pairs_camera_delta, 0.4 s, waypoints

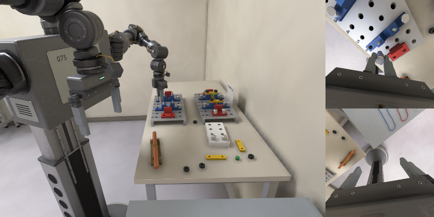R -152 24 479, 6 90 43, -42 41 -81, 110. L -15 -71 1229, 6 90 43, 57 33 -76, 23. Camera 611, -6 -90 -43

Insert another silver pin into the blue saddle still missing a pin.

R: position x=+1 y=+1 z=+0 | L: position x=-25 y=+31 z=+43 rotation rx=-0.1 ry=+0.0 rz=+0.0 grip=-23
